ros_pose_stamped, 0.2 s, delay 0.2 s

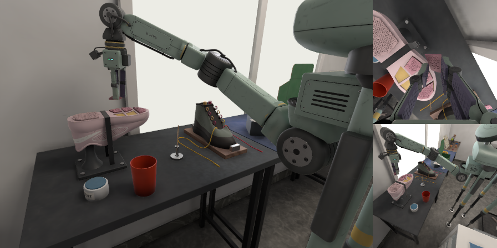R 749 318 236, 6 2 -100, 82 -57 4, 23. Base. Camera 15 479 383, 80 -50 -34, -52 -85 3
pose: {position: {x: 0.7494, y: 0.3182, z: 0.2362}, orientation: {x: 0.884, y: 0.466, z: 0.033, w: 0.004}}
gripper: {position: 0.0229}
base: {forward: 0.0000, left: 0.0000, turn_left: 0.000}

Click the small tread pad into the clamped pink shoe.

pose: {position: {x: 0.7045, y: 0.3268, z: 0.2372}, orientation: {x: 0.947, y: 0.322, z: 0.023, w: -0.002}}
gripper: {position: 0.0139}
base: {forward: 0.0001, left: 0.0000, turn_left: 0.000}
